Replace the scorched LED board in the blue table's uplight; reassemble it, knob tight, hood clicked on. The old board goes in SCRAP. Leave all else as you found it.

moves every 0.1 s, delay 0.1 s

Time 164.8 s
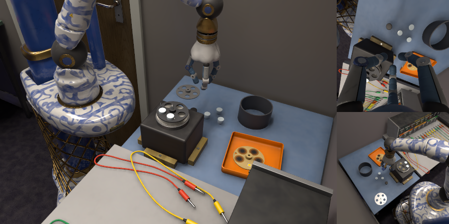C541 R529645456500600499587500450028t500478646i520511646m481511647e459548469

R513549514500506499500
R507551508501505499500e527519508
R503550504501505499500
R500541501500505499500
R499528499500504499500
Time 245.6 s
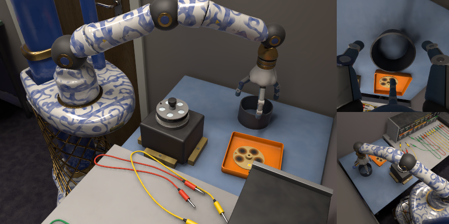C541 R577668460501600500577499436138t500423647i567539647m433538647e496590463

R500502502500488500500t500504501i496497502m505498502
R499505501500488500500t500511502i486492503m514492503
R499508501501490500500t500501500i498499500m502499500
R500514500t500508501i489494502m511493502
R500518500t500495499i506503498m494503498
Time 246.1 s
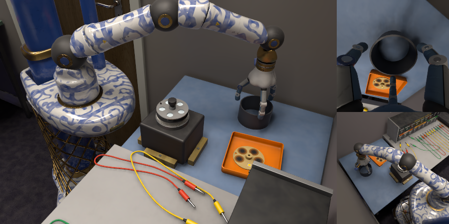C541 R577672461501600501587500451121t500430648i559534649m442534649e497591462

R500517500t500496499
R500512500i508504497
R500506500t500498499i504502499
hold
hold
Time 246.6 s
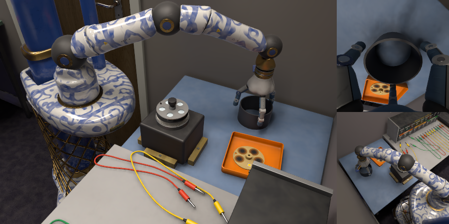C541 R577678461501600501587500450131t500426647i564537647m437536647e498593462

hold
Rt500504500i498499500m501499500
Rt500506500i496498500m503498500
hold
Ri497498500m503498500
Ri497498500m503498500
Rt500501500i497498500m503498500
Rt500502500i497498500m503498500
Rt500503500i497498500m503498500
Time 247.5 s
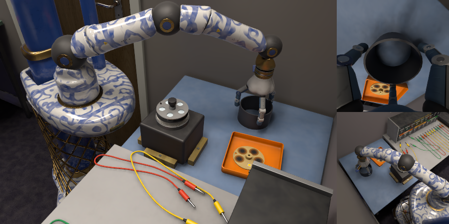C541 R577677461501600501587500450116t500434647i557533647m443533647e498593462

Rt500503500i497498500m503498500
Rt500503500i497498500m504498500
Rt500503500i501501500m500501500
Rt500503501i493497501m506497501
Rt500515501i478488500m522488500
Rt500526499i463479496m536479496
Rt500530497i461477493m539477493
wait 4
R500490500
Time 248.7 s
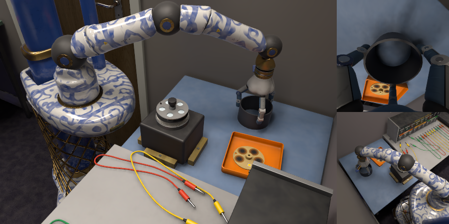C541 R577677461501600501587499450108t500438647i554531647m446531647e498593462

R500478500500499500500
R499463500500495500500
R500453500500490500500
R500447499500486500500
R498446499500483501500
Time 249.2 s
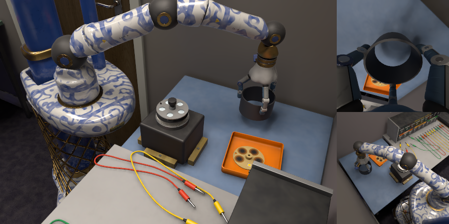C541 R577661461501600501591499459108t500438647i554531647m446531647e495587462

R493446497500482501500
R487449495500482500500
R478452491500482500500
R471458488500482501500
R463466485500482501500
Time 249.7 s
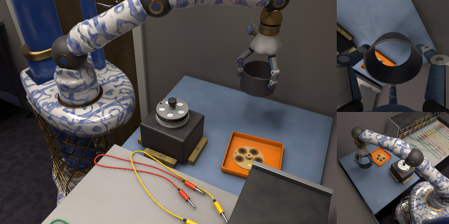C541 R570634458501600500600499491108t500438647i554531647m446531647e486572459

R457475483500481500500
R452483480500481500500
R451490480500482501500
R450495480500482501500
R450498480500482501500
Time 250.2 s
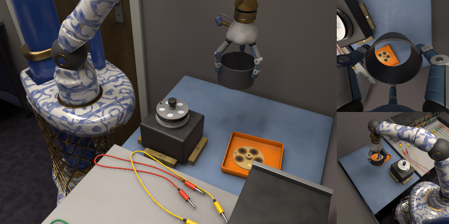C541 R546625448501600500597499526108t500438647i554531647m446531647e462551455

R450499479500482501500
R450499479500482501500
R450499480500482501500
R451500480500483501500
R451504480500482501500
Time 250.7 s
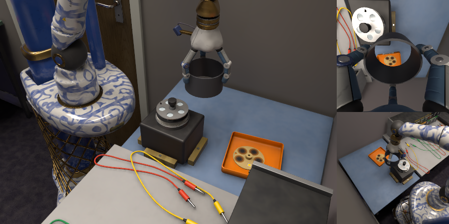C541 R520624437502600500583499556108t500438647i554531647m446531647e441541456

R453510481500482501500
R465522486500483501500
R478532491500485501500
R489533495500491501500
R496526498
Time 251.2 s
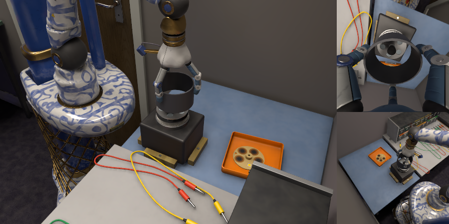C541 R502635429501600501562499578108t500438647i554531647m446531647e433539458

R499520500499500500500
R500517500
R500510500
R500503500500500500500
hold
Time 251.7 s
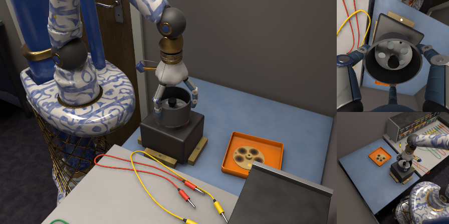C541 R501644429501600500562500579108t500438647i554531647m446531647e436540456

hold
R500502500
R500505501
R500509501
R500511500
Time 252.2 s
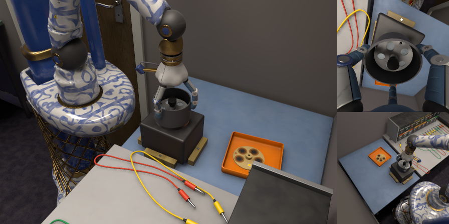C541 R501646429501600500562500579108t500438647i554531647m446531647e437540455

R499512500
R499511500
R499508500
hold
hold
R500510500
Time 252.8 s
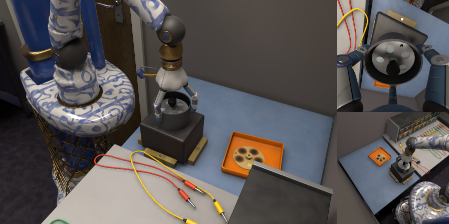C541 R501649429501600500562500579108t500438646i554531647m446531647e439541454

R500512500
R499512500
hold
hold
R499504500
R499498500
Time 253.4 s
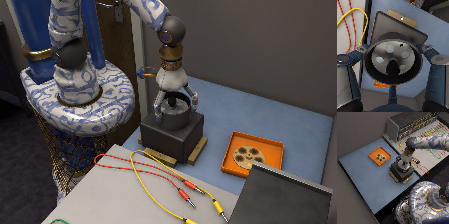C541 R501649429501600500561500579108t500438646i554531646m446531647e439541454

R499498500
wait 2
Rt500515500i480489500m520489500
R499500500500501500500t500501500i500500501m500500501
Rt500499500i501500500m499500500
Rt500498500i501500500m499500500
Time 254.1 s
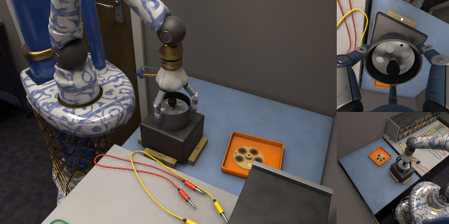C541 R501649429501600500562499579113t500436646i555533647m443533647e438541454

R500500500t500498500i501500500m499500500
Rt500497500i502501500m499500500
Rt500492500i507504500m493504500
R500499500t500488500i511506500m489507500
R500491500t500485500i513507500m488507500
R500482500
R500469500t500495500m497502500
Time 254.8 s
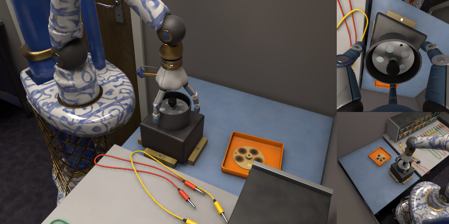C541 R501647429501600500562500578142t500420646i569540647m430540647e437540455

R500459500
R500454499
R501456499
R501465500
R500476500
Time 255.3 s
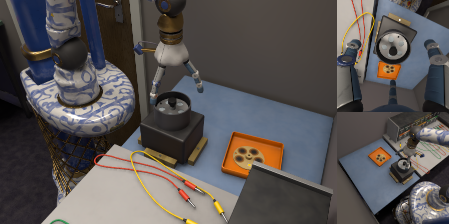C541 R501625429501600500562500578142t500418646i571541647m429541647e429539460

R500488500
hold
hold
hold
hold
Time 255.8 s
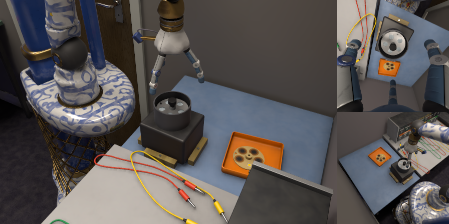C541 R501621429501600500562500578142t500418646i571541647m429541647e429539461

hold
hold
hold
hold
hold
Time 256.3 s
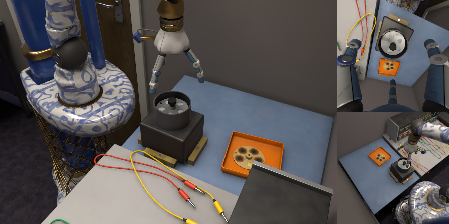C541 R501621429501600500562500578142t500418646i571541647m429541647e429539461

hold
hold
hold
hold
hold
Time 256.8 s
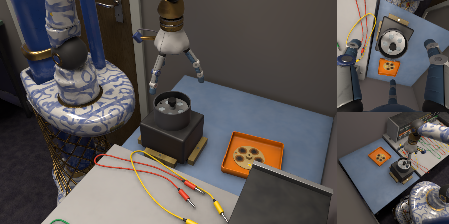C541 R501621429501600500562500578142t500418646i571541647m429541647e429539461

done
